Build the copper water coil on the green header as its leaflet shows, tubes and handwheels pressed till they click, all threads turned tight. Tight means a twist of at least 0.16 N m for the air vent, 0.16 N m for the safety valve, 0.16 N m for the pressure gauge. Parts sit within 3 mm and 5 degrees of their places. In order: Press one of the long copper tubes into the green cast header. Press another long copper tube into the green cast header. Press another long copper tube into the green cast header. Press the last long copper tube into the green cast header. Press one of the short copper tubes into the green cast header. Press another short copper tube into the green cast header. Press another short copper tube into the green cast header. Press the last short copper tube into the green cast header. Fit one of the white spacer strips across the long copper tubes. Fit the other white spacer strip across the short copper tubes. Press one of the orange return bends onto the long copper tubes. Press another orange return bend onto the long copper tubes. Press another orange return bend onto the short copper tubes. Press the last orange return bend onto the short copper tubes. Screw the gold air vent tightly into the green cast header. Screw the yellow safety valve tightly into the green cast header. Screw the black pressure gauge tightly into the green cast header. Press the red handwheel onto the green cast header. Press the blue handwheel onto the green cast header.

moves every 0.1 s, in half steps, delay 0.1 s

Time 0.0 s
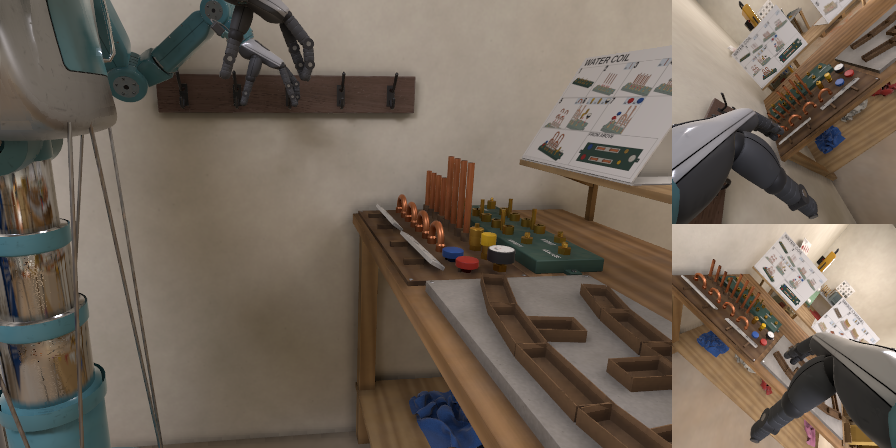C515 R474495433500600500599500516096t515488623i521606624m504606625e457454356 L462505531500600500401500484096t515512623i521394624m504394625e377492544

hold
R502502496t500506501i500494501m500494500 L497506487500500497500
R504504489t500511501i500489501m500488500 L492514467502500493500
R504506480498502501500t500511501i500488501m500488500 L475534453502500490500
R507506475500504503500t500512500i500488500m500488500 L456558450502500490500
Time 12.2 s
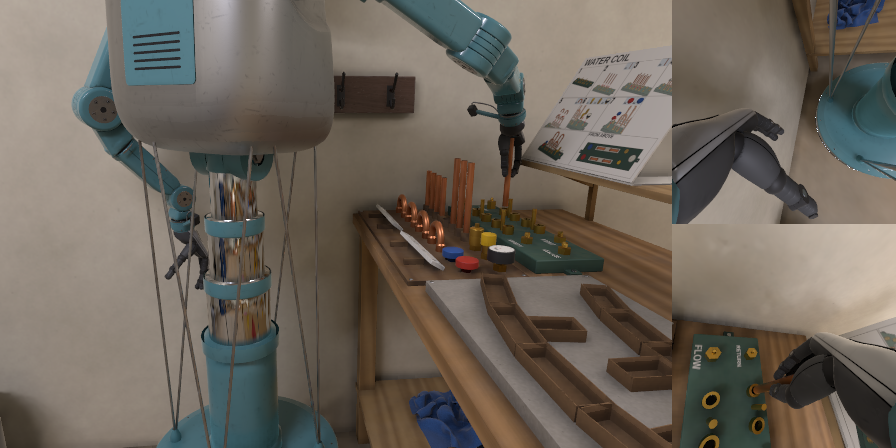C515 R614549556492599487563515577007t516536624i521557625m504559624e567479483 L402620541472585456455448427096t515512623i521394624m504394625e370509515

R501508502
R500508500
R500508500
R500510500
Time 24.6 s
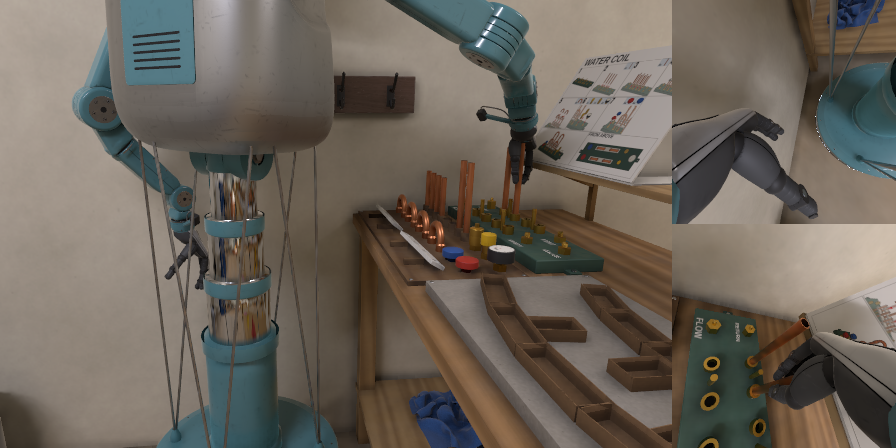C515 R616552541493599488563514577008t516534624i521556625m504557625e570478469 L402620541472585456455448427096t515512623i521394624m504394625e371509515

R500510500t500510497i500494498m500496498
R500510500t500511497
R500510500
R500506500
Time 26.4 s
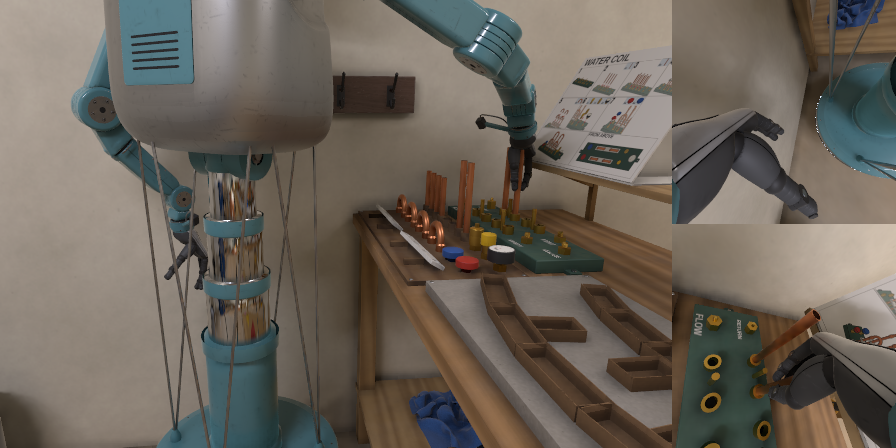C515 R616556541494599489563513577007t516533624i521554624m504555624e568480471 L402620540473585456455448427096t515512623i521394624m504394625e371509516

R504504502500500500500
hold
hold
Ri500496498
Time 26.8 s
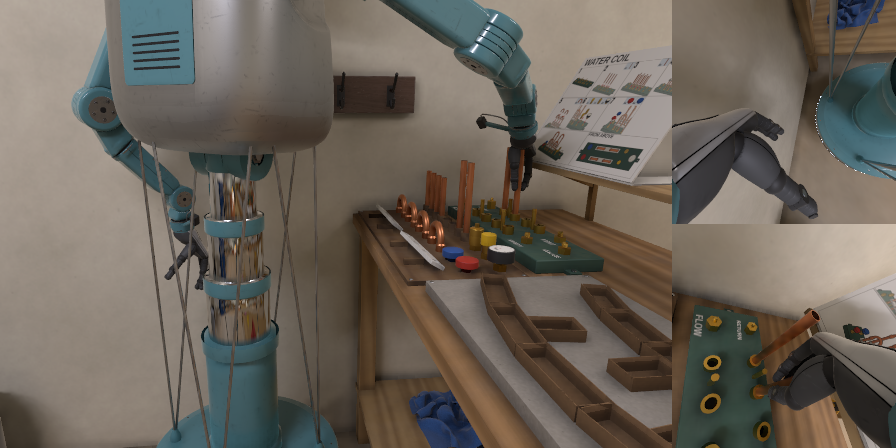C515 R616556542493599489563513577007t516532624i521553624m504555624e568480471 L402620541472585456455448427096t515512623i521394624m504394625e371509515

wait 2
R503504500t500512497i500497499
R503502500t500505499i500498500
R503500500t500499500i499500500m500501500
R503494500t500499500i500501500
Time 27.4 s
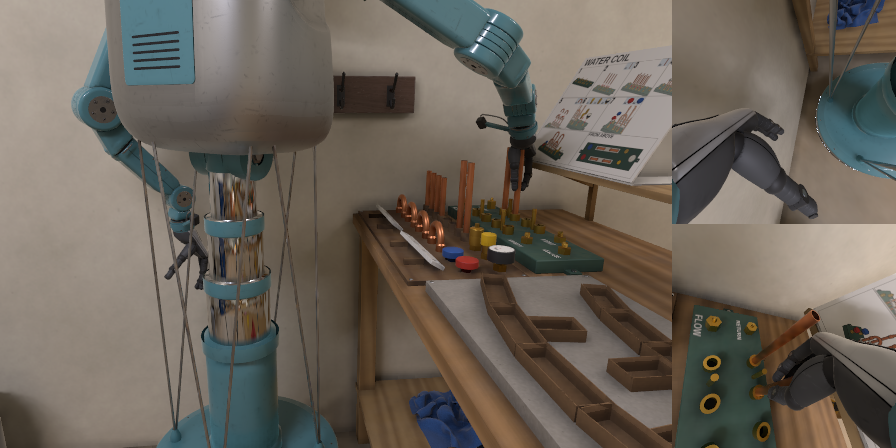C515 R616556541493599489563513577008t516531625i521553624m504555624e568480471 L402620541472585456455448427096t515512623i521394624m504394625e370509515

R503476500t500499500i500502500m500502500
R501450502t500498500i500502500m500503500
R501422502t500497499i500504499m500505500
R500404500t500496499i500509500m500507500
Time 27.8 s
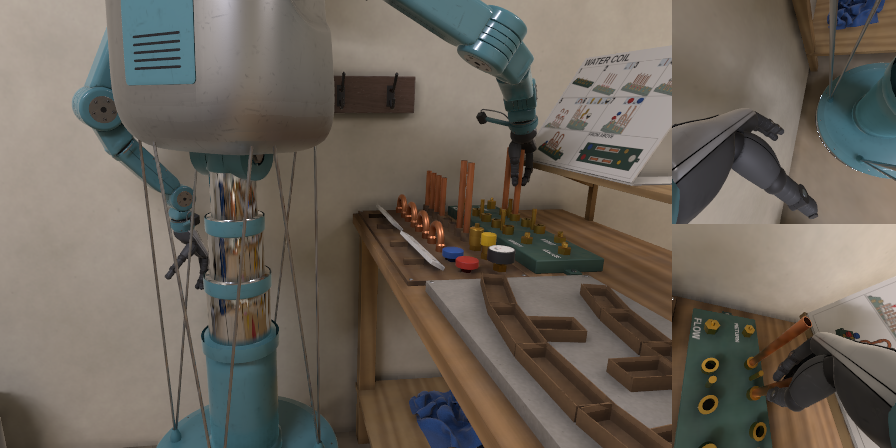C515 R616551542494599489563512577012t516529625i521555624m504557624e569478468 L402620541472585456455448427096t515512623i521394624m504394625e371509515

R497400497t499497500i500509501m500506501
R490406495t499500500m500504501
R471430485498502501500t499502500i500503501m500502501
R448460474
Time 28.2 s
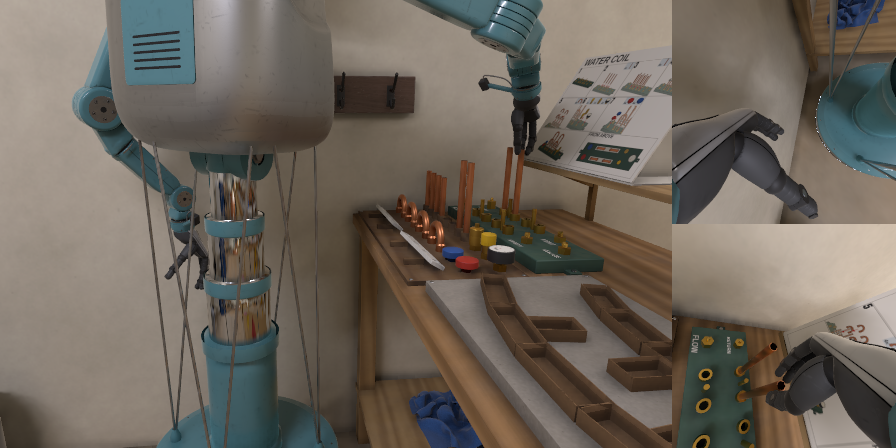C515 R616531541494599489563512577024t515525624i521564625m504564625e573471462 L402620541472585456455448427096t515512623i521394624m504394625e371509515

R424490463498504501500m500501500
R409510455498506501500
R404520451497506503500
R402522453498504504500
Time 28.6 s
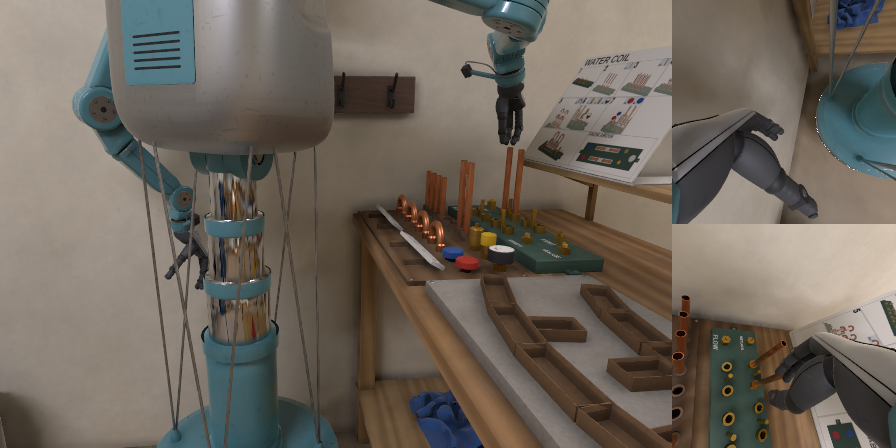C515 R602527534494599488565513575023t515527624i521565625m504566625e573465450 L402620541472585456455448427096t515512623i521394624m504394625e371509515

R407522454498504504500
R412520458498506501500
R430516466
R450510477498502501500
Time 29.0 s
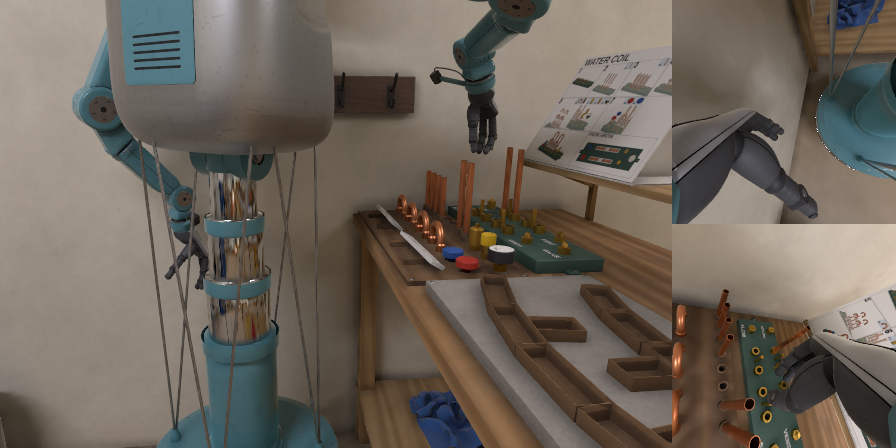C515 R582531524492599488568514572023t515527624i521565625m504566625e572460441 L402620541472585456455448427096t515512623i521394624m504394625e371509515

R474506488
hold
hold
hold
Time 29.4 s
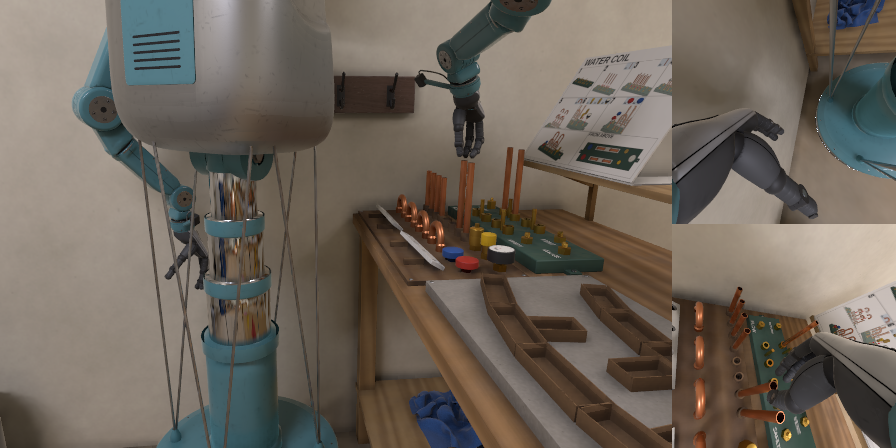C515 R575533521492599487569515571023t515527624i521565625m504566625e571459440 L402620541472585456455448427096t515512623i521394624m504394625e371509515

R500520500500502500500
R499544498e499516508
R499572498e495534512
R500588500501500502500
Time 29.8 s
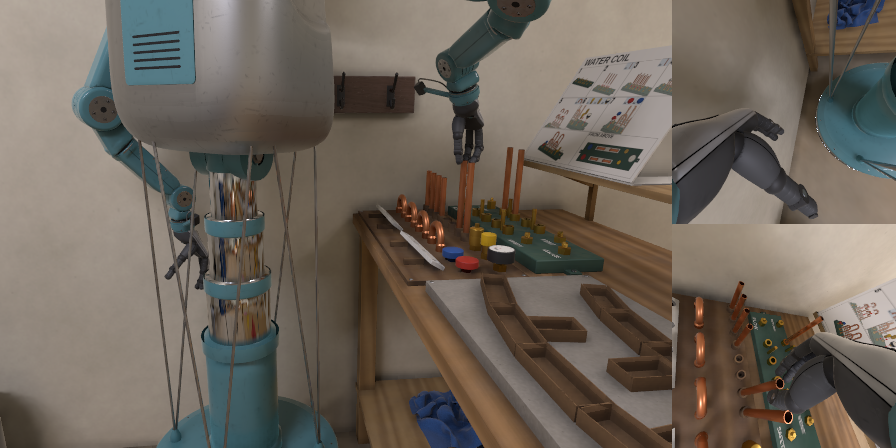C515 R575539521492599487569515571023t515527624i521565625m504566625e571461440 L402620541472585456455448427096t515512623i521394624m504394625e371509515

R499590498
R500574500500500500500
R500550500
R500532500t500502500i500497500m500498500
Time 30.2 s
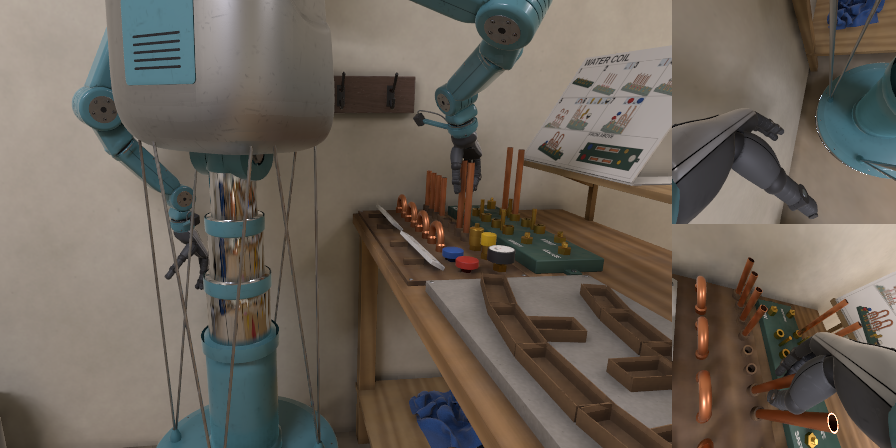C515 R575555521491599487569516571023t515527624i521565625m504566625e569471443 L402620541472585456455448427096t515512623i521394624m504394625e371509515

R500524500t500505500i500495500m500495500
R500520500i500495500
R500512500t500504500i500495500m500495500
Rt500499500i500495500m500495500
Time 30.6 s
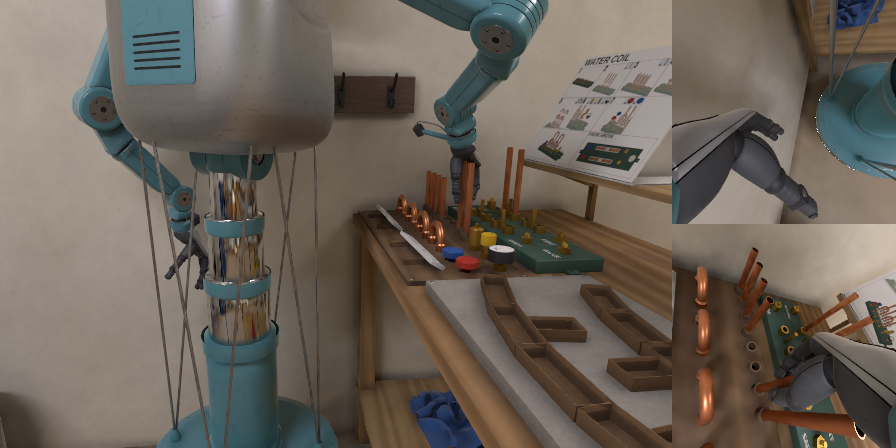C515 R575560521491599487569515571014t515532624i521560625m504561625e567474444 L402620541472585456455448427096t515512623i521394624m504394625e371509515

Rt500499500i500499500m500501500
Rt500504499i500498499m500500499
Rt501510498i500496498m500499499
Rt501512497i499493497m500497499
Rt501510497
Rt501510497i499493498m500497499
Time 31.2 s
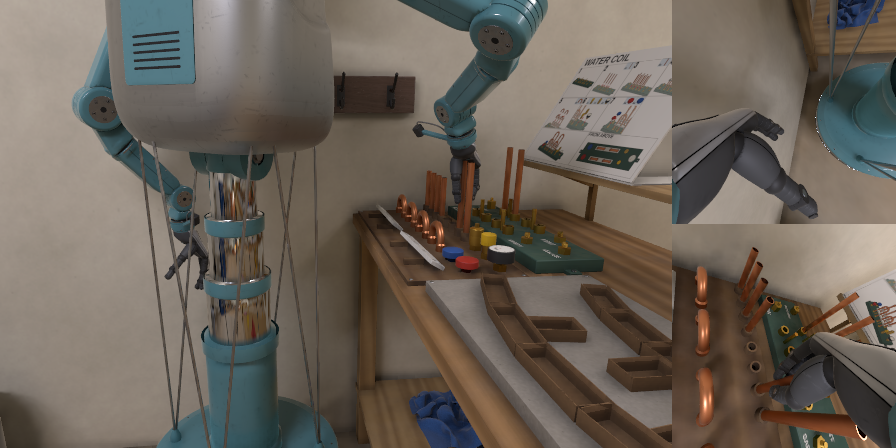C515 R575560521491599488569515571008t515535624i521557625m504558624e567475444 L402620541472585456455448427096t515512623i521394624m504394625e371509515

hold
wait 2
R502480499
R502454499
R510426502t501508498i500494498m500498500
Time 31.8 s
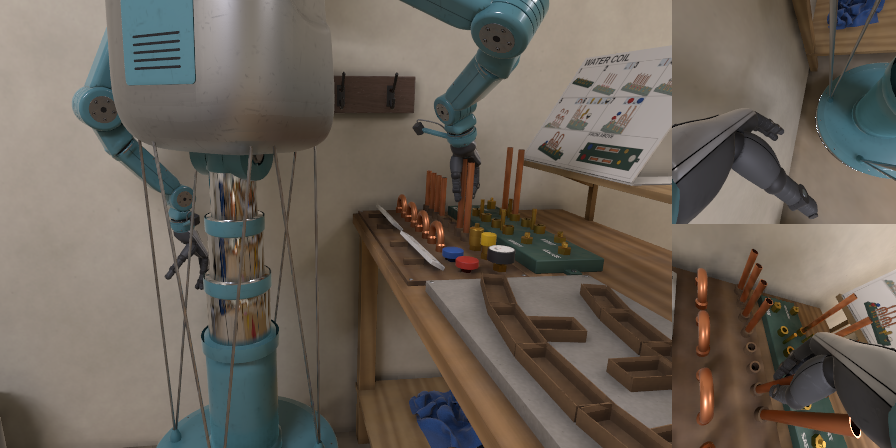C515 R575558521491599487569515571008t515535624i521557625m504558624e567474444 L402620541472585456455448427096t515512623i521394624m504394625e371509515

R524414503t500507498i500495498m500499500
R551424506500498500500t501508498
R577448509498496501500t501509497i500494498m501498499
R596474512498494501500t501511497i500493498
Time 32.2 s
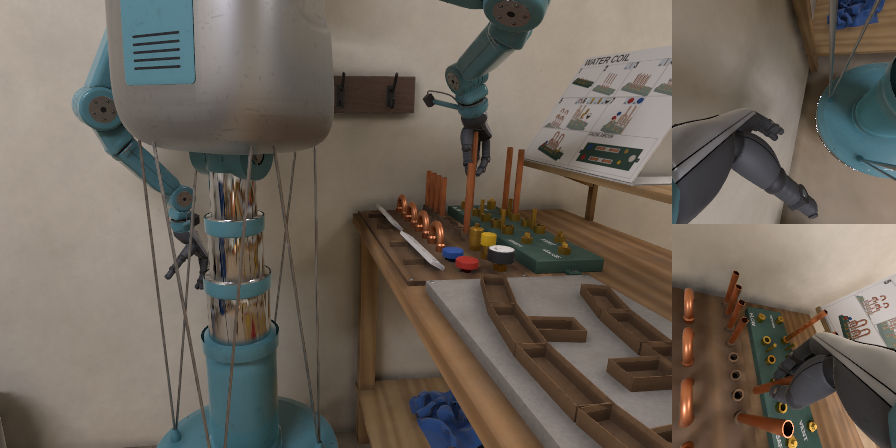C515 R582542521491599487568515571008t515534624i521557625m504558625e570464442 L402620541472585456455448427096t515512623i521394624m504394625e371509515

R604490512500492500500
R606502511502492499500t501510497
R606510511502492499500
R593520509
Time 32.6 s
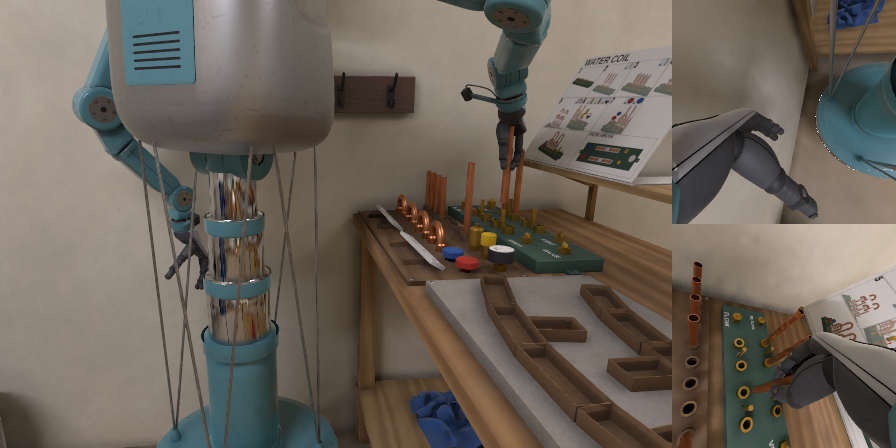C515 R604541524491599487565516575007t515535624i522556625m505558625e572464446 L402620541472585456455448427096t515512623i521394624m504394625e371509515

R573530508500496500500
R544538504
R520540501500498497500
R504526499
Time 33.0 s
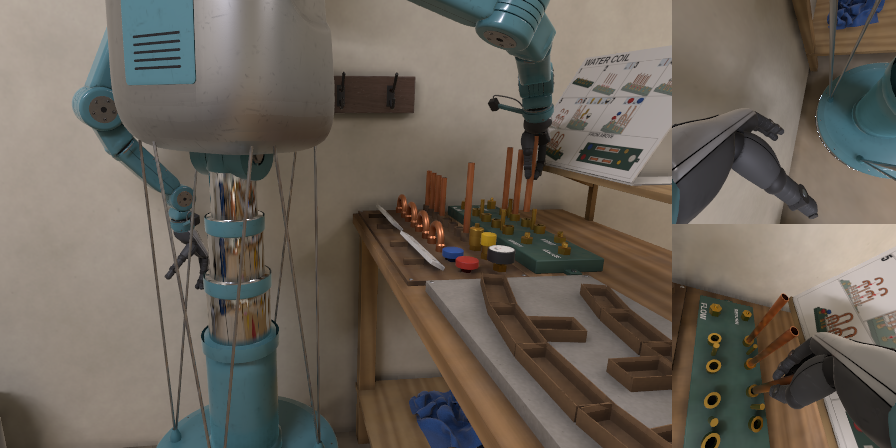C515 R617547526491599487563516576007t515535624i522556625m505558625e572471454 L402620541472585456455448427096t515512623i521394624m504394625e371509515

Rt501508498i499495498
Rt501506498i499496498
hold
Rm500498499
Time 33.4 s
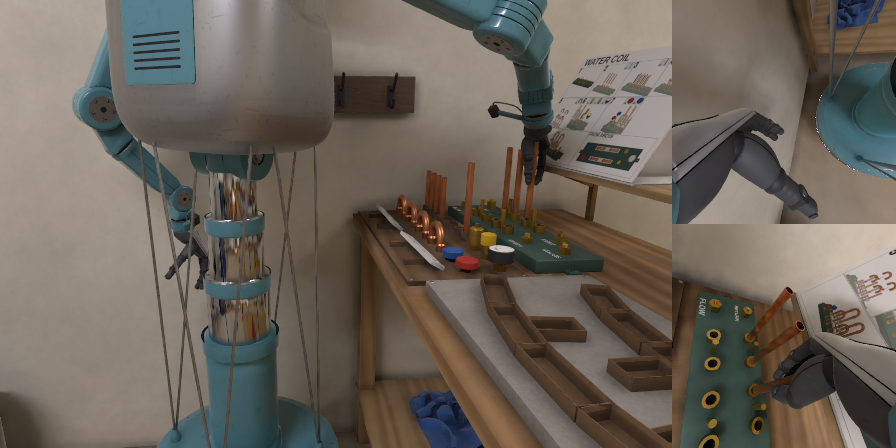C515 R617549526492599487562515577008t515534624i521557625m505558625e571472455 L402620541472585456455448427096t515512623i521394624m504394625e371509515

R500502500
hold
R500506503
R500508503
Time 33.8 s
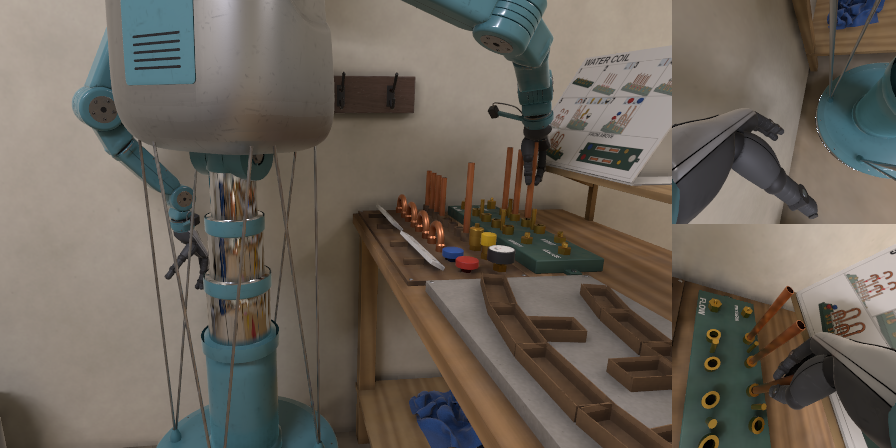C515 R617550526492599487563515577008t515534624i521557625m504558625e571473455 L402620541472585456455448427096t515512623i521394624m504394625e371509515

R500508500
R502508499
R500510500t501508498
R500510500t501509497i499494498
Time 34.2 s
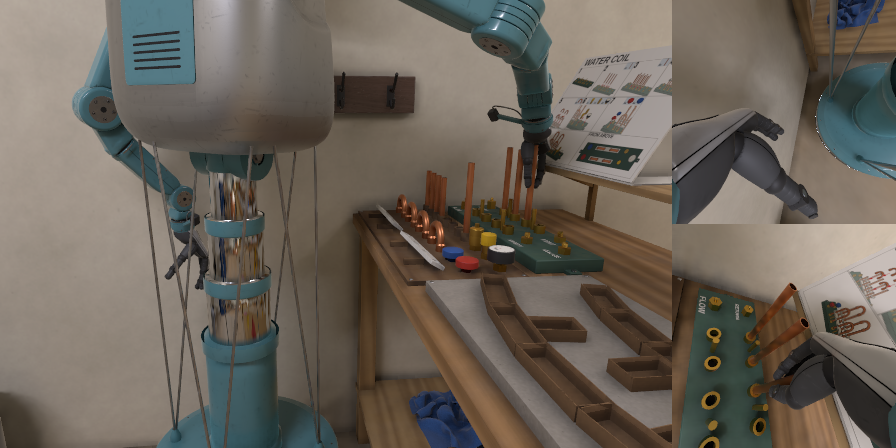C515 R617552526492599487563515577008t515534624i521557625m504558625e571473456 L402620541472585456455448427096t515512623i521394624m504394625e371509515

R500508500t501511497m500497499
R500508500
R500510500
R500510500i500493498
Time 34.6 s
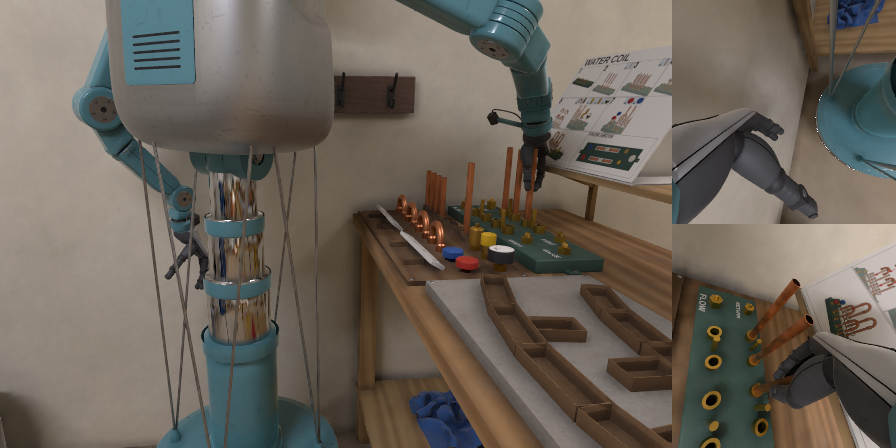C515 R617554526492599487562515577008t515535624i521557625m504558625e571475457 L402620541472585456455448427096t515512623i521394624m504394625e371509515

R500508500
hold
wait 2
R500502500
R500506500
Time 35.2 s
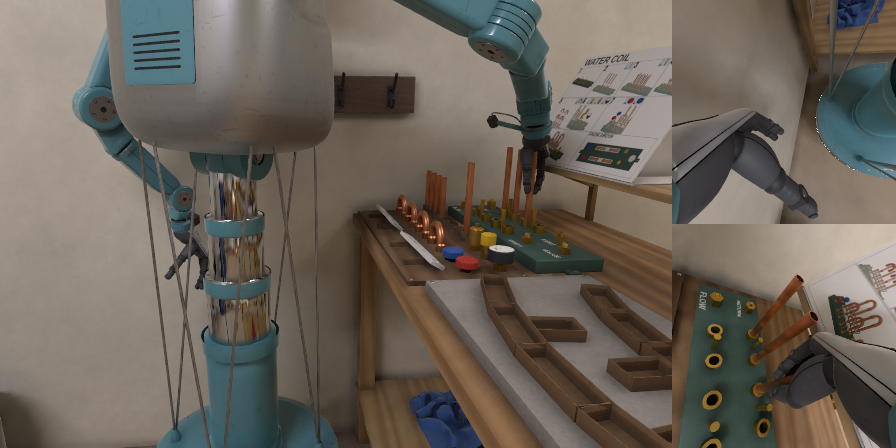C515 R617555526492599487562515577007t515535624i521557625m504558625e570475458 L402620541472585456455448427096t515512623i521394624m504394625e371509515

R499510498
R499514498
R497518497
R497522497
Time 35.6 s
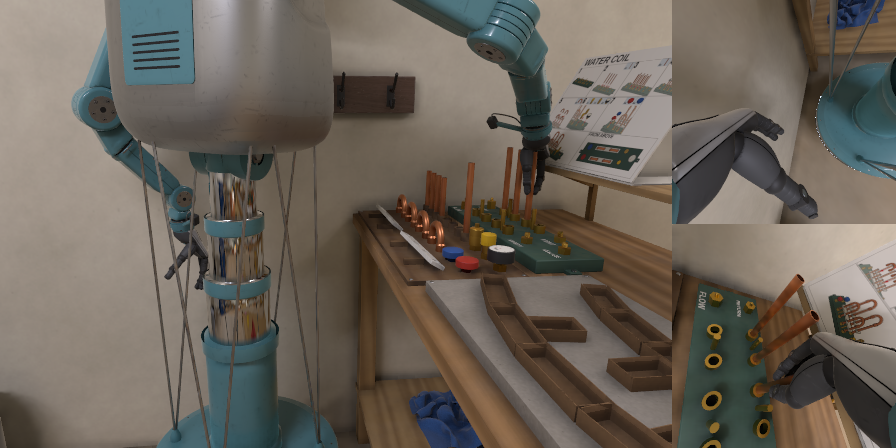C515 R617555526493599487563515577007t515534624i521556625m504557624e570476458 L402620541472585456455448427096t515512623i521394624m504394625e371509515

R497526497
R496530495e498506507
R496534495
R495538494
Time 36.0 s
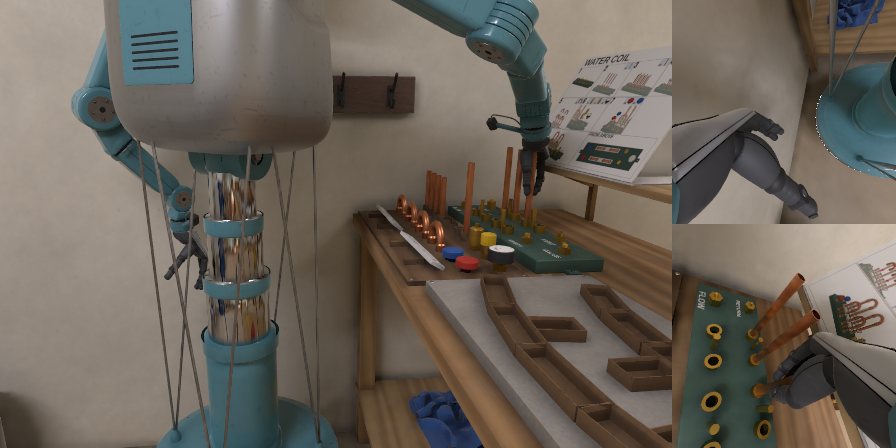C515 R617556526493599488563514577007t515533624i521555625m504556624e570476458 L402620540473585456455448427096t515512623i521394624m504394625e371509516

R495540494
R504504502500500500500
hold
hold
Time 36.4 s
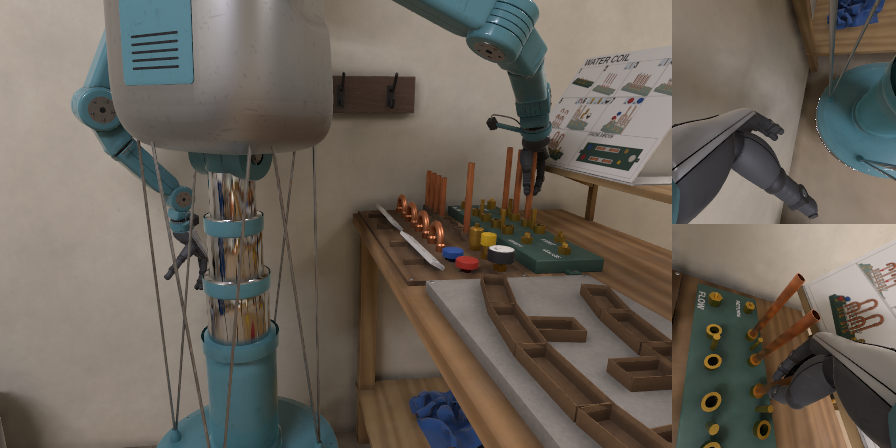C515 R618556526493599488563514577007t516533625i521554625m504556624e570476458 L402620541473585456455448427096t515512623i521394624m504394625e371509516

hold
hold
hold
R503504500t500508498i500498499m500500499
R503502500t500501500i500499500m500500499
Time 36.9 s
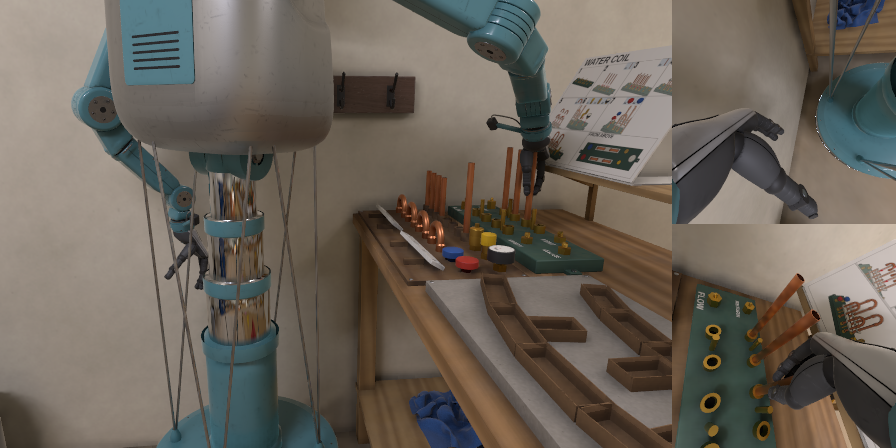C515 R618556526493599488563513577008t516532625i521554624m504556624e570475458 L402620541472585456455448427096t515512623i521394624m504394625e371509515

R503500500t500499500i500501500m500501500
R503494500t500499500i500502500m500502501
R503476500t500498500i500502500m500503501
R503452500t500498500i500503500m500503501
R503424500t500495499i500508500m500506500
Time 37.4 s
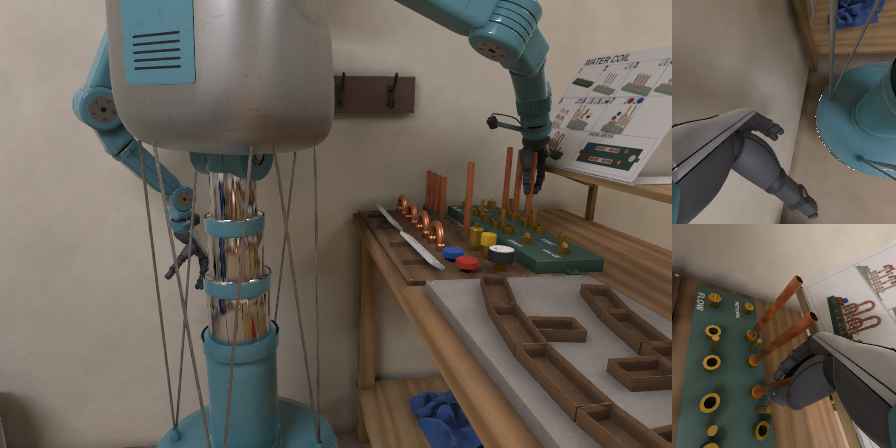C515 R618554526494599488563513577012t516530625i521556625m504558624e571474457 L402620541472585456455448427096t515512623i521394624m504394625e371509515

R502404499i500508500m500506500
R496396498t500499500m500505501
R489400496i500503501m500503501
R468422488t500502500
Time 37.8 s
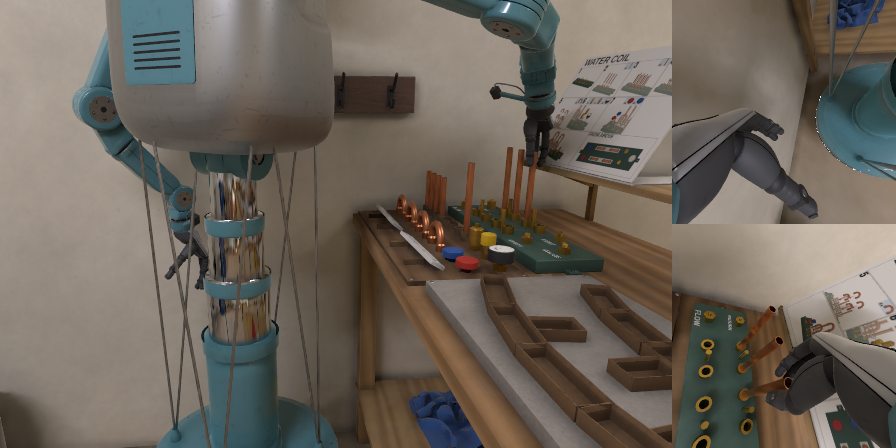C515 R618536526494599488563513577023t516526624i521564625m504564625e573466451 L402620541472585456455448427096t515512623i521394624m504394625e371509515

R446448478498502501500
R423480470497504503500
R409502466500506503500
R402522464500506503500
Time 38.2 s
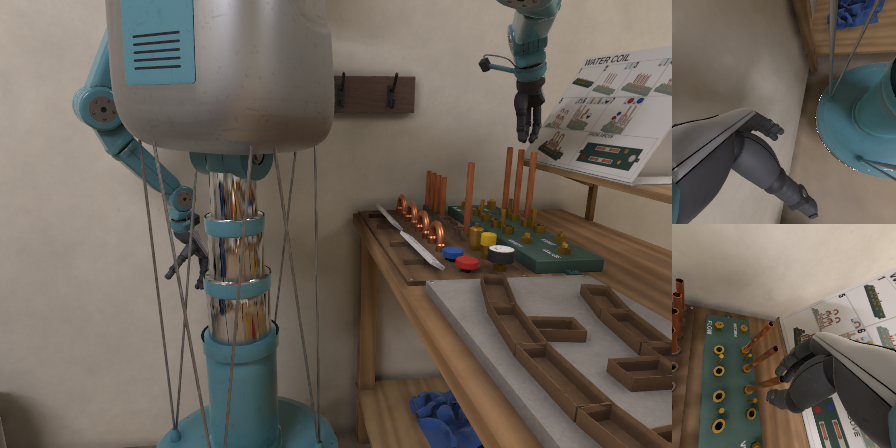C515 R608524522493599488564514576023t516528624i521565626m504566625e573456442 L402620541472585456455448427096t515512623i521394624m504394625e371509515

R403530463500506503500
R406530466498506501500
R413528467497506503500
R431522473
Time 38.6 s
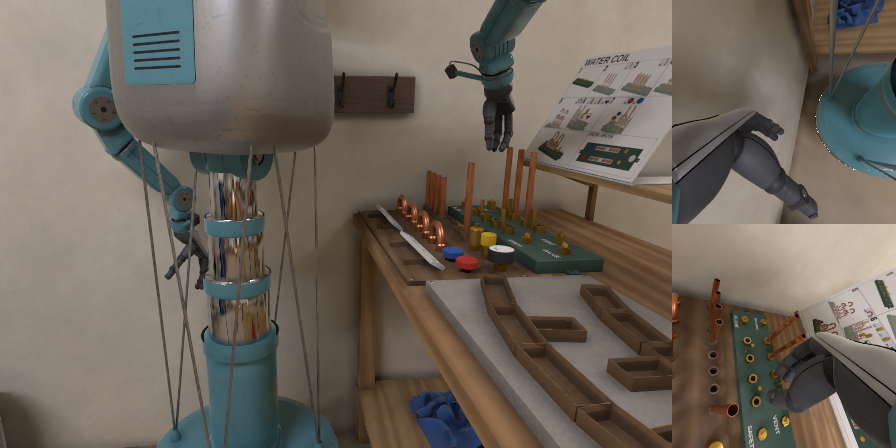C515 R588529514492599488567514573023t516528624i521565626m504566625e571448435 L402620541472585456455448427096t515512623i521394624m504394625e371509515

R452516481500502503500
R474510491
hold
Ri500501500
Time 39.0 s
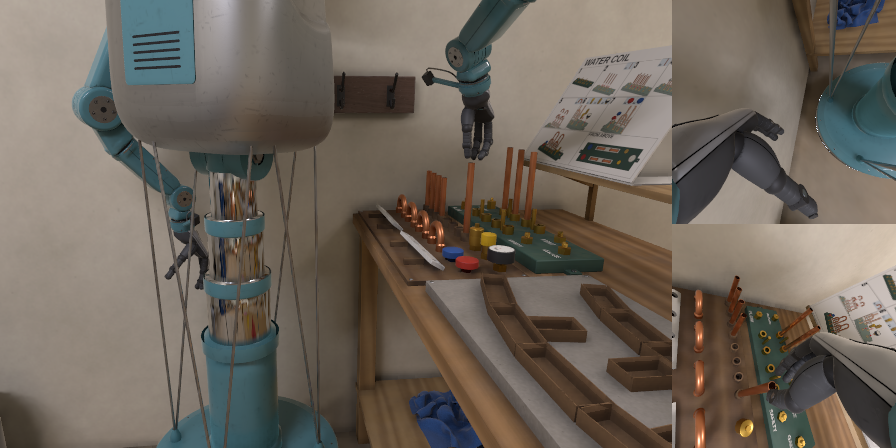C515 R577533510491599487568516571023t516528624i521565626m504566625e570447434 L402620541472585456455448427096t515512623i521394624m504394625e371509515

hold
hold
R500520500500502497500
R499544498
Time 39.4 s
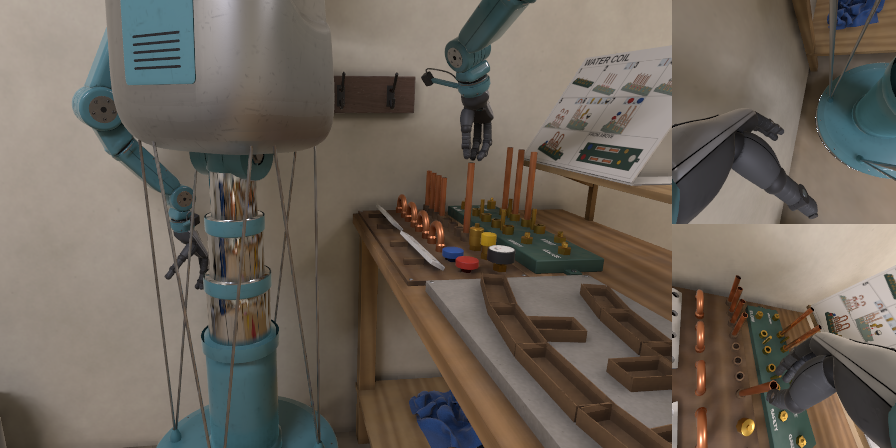C515 R577533510491599487569515571023t516528624i521566626m504566625e570447434 L402620541472585456455448427096t515512623i521394624m504394625e371509515

R499572498
R500588500
R498588501
R500574500
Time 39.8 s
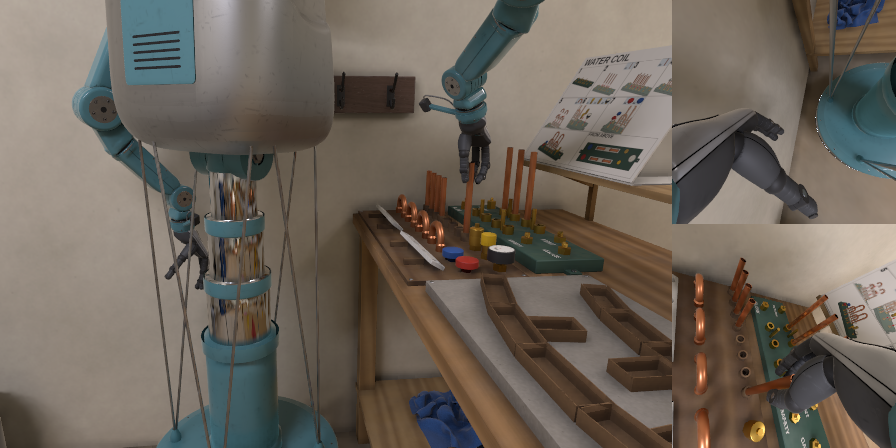C515 R576548510491599487569515571023t516528624i521566626m504566625e570456436 L402620541472585456455448427096t515512623i521394624m504394625e371509515

R500550500
R500532500t499503500i500497500m500497500e498518510
R500522500t499505500i500494500m500495500
R500518500m500495500
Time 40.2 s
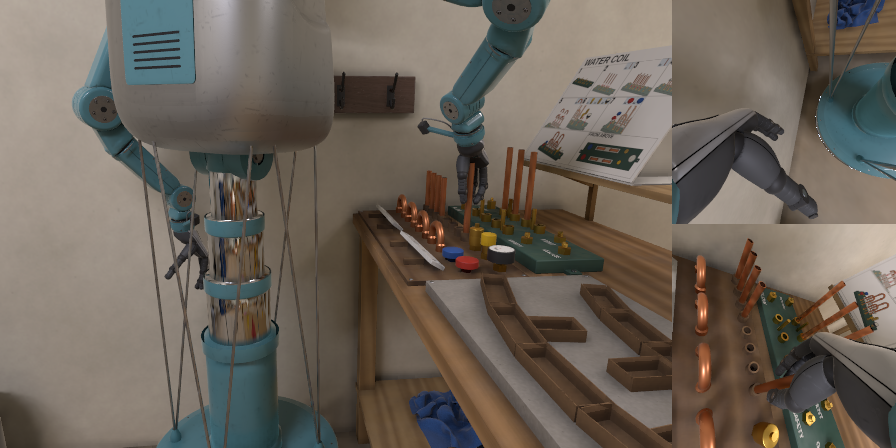C515 R576558510492599487569515571020t515529624i521565626m504564625e569465439 L402620541472585456455448427096t515512623i521394624m504394625e371509516

R500512500t500505500i500494500m500495500
Rt500502500i500495500m500495500
Rt501503499i499498499m500500499
Rt501507498i499497498m500500499
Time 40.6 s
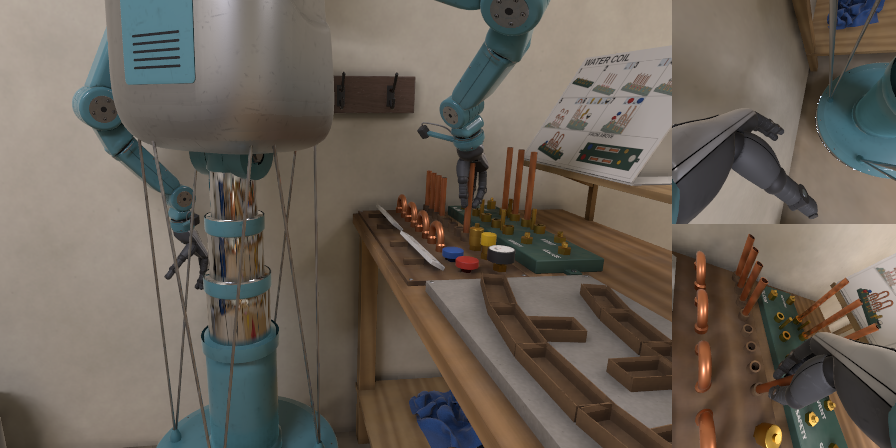C515 R576560510492599487569515571010t515533625i522558626m504558626e569466439 L402620541472585456455448427096t515512623i521394624m504394625e371509516

Rt501511496i499494497m500499498
hold
R500502500t501511496i500494498m500497499
Rt501510497
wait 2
R500478500
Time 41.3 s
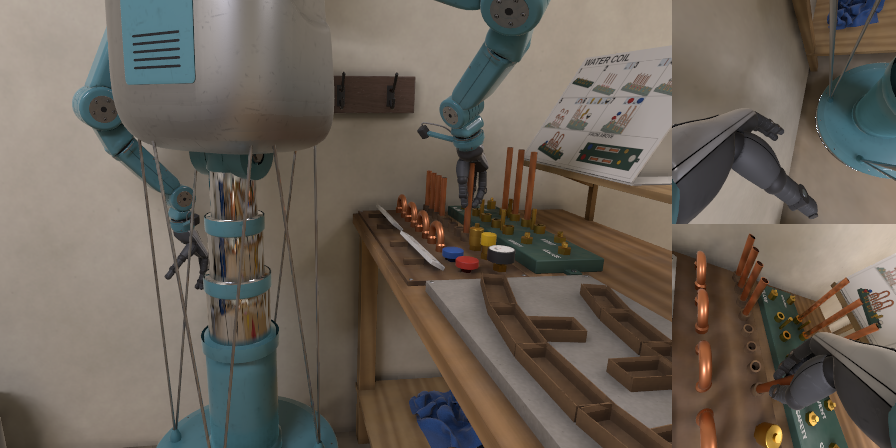C515 R576560510492599487569515571008t515535624i521557625m504558624e569466439 L402620541472585456455448427096t515512623i521394624m504394625e371509516

R503452500
R516426500
R531416499
R557422501500498500500
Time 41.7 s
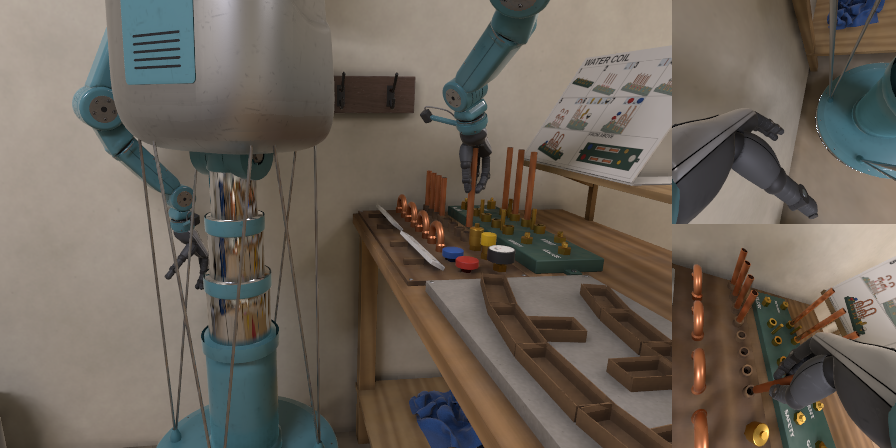C515 R578549510492599487569515571008t515535624i521557625m504558624e570460438 L402620541472585456455448427096t515512623i521394624m504394625e371509516

R582440502500494500500
R599458501500494500500
R605474501500494500500
R608490501500492500500
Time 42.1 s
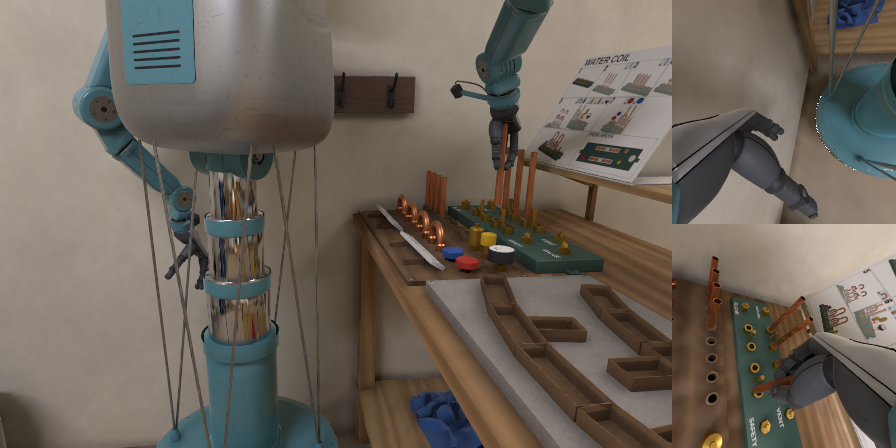C515 R595538510492599487567515573008t515535624i521557625m504558624e571451436 L402620541472585456455448427096t515512623i521394624m504394625e371509516

R605506501500490500500
R589530501
R568548502t500510497m500497499
R537556500
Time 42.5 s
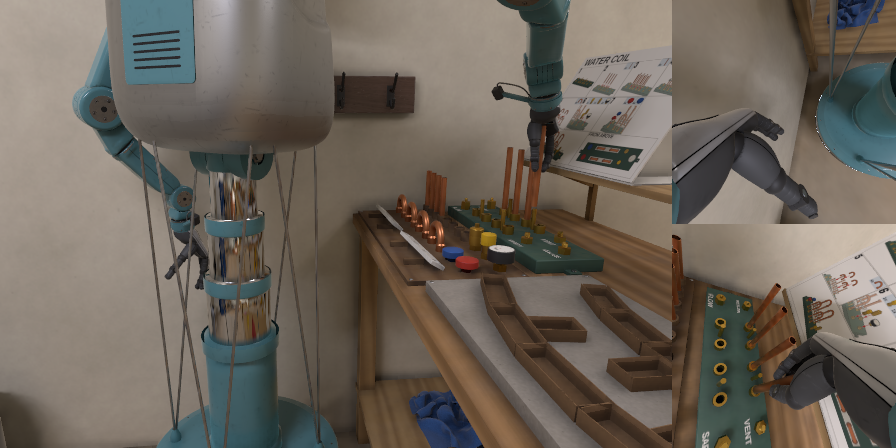C515 R615541511492599487563515576008t515535624i521557625m504558624e572457441 L402620541472585456455448427096t515512623i521394624m504394625e371509516

R514548498
R502530499
R500512500t500508498i500496499
Rt499506498i500497499m500498499
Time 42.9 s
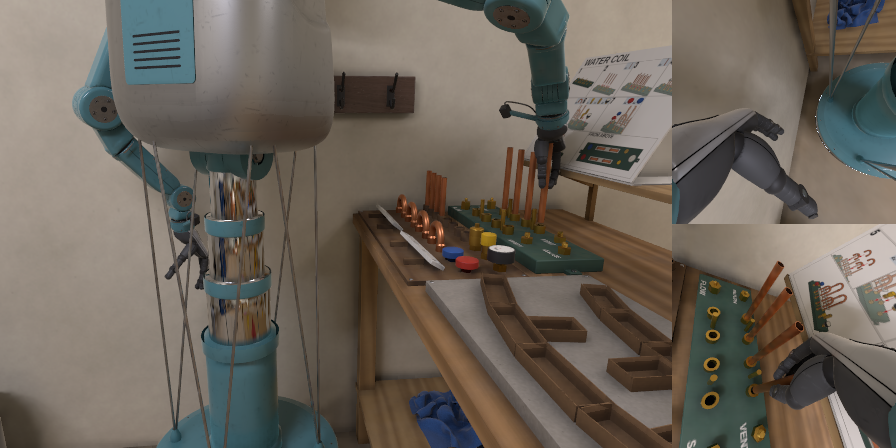C515 R619549511492599487563515576007t515535624i521557625m504558624e572464445 L402620541472585456455448427096t515512623i521394624m504394625e371509516

hold
hold
hold
R500502500
R500504500
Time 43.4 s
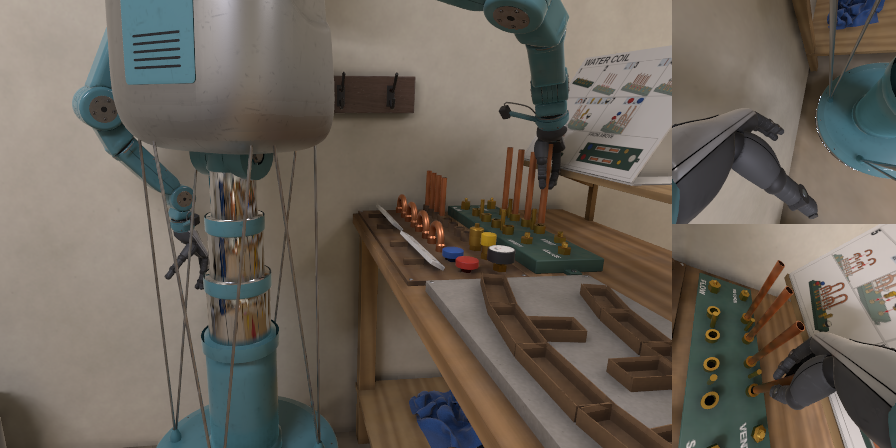C515 R619549511493599487563515576008t514535624i522557625m504558624e572465446 L402620541472585456455448427096t515512623i521394624m504394625e371509516

R498508501
R500508500
R500510500
R500508500
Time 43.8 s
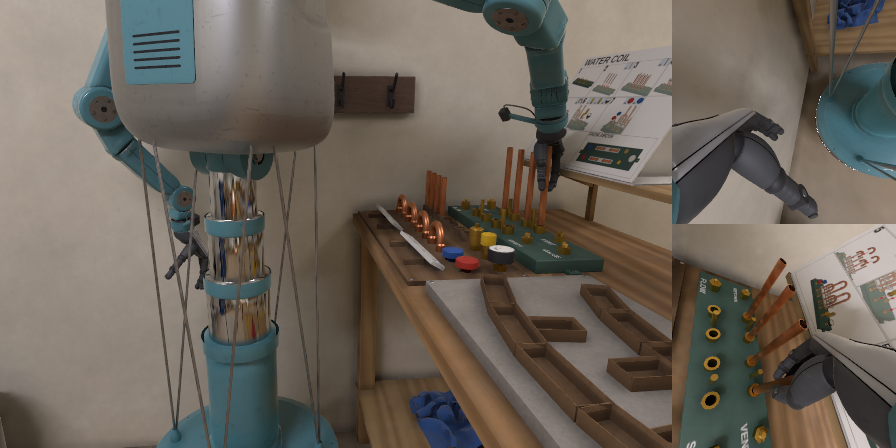C515 R619551511493599487563515576008t514535624i522557625m504558624e572465446 L402620541472585456455448427096t515512623i521394624m504394625e371509516

R500500500t501509498i499497499m501497499
Rt501510497i499496499
R500500500
Ri500495499m500496498
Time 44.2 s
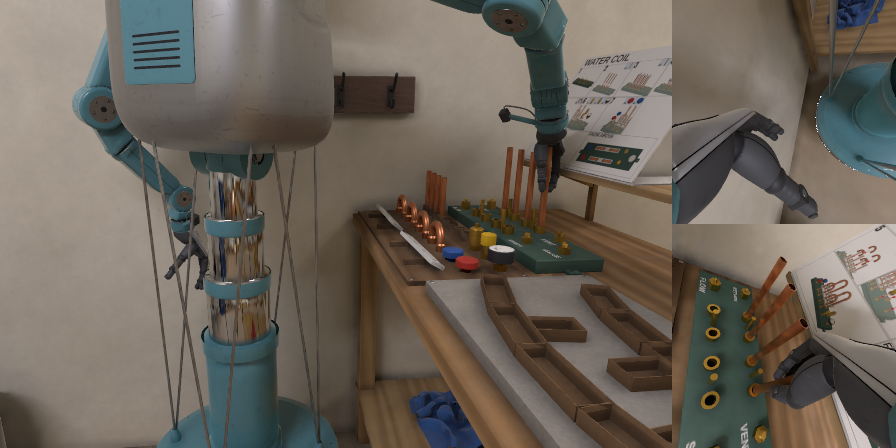C515 R619551511493599487563515576008t515535624i521557625m504558624e571466446 L402620541472585456455448427096t515512623i521394624m504394625e371509516

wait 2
R500500500t501510497
R500494500t501511497i499495498
R500488500
R500488500
